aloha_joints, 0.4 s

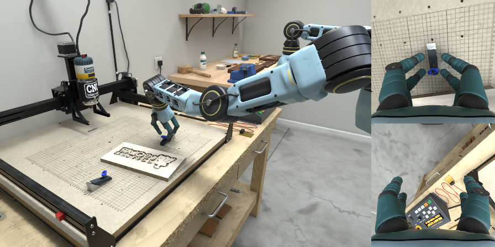R joints 90 -3 -84 45 -94 94 138, 570 13 209, 0 0 -100, 0 100 0, 112, tips 19 -66 131, 19 66 131, -19 66 131, -19 -66 131. L joints 47 33 4 40 37 -82 10, 591 499 51, 30 -18 -94, -77 -63 -12, 30, tips 19 23 131, 19 -23 131, -19 -23 131, -19 23 131. Torso joints 767. Camera -309 599 481, 90 -18 -40, -20 -98 0
[0.819, 0.584, 0.070, 0.699, 0.638, -1.433, 0.178, 0.27, 0.019, 0.023, 0.131, 0.019, -0.023, 0.131, -0.019, -0.023, 0.131, -0.019, 0.023, 0.131, 1.571, -0.047, -1.460, 0.794, -1.649, 1.649, 2.407, 1.00, 0.019, -0.066, 0.131, 0.019, 0.066, 0.131, -0.019, 0.066, 0.131, -0.019, -0.066, 0.131, 0.767]

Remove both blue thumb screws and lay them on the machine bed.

[0.801, 0.618, 0.064, 0.665, 0.767, -1.436, -0.401, 0.27, 0.019, 0.022, 0.131, 0.019, -0.023, 0.131, -0.019, -0.023, 0.131, -0.019, 0.023, 0.131, 1.571, -0.046, -1.460, 0.793, -1.649, 1.649, 2.406, 1.00, 0.019, -0.066, 0.131, 0.019, 0.066, 0.131, -0.019, 0.066, 0.131, -0.019, -0.066, 0.131, 0.767]
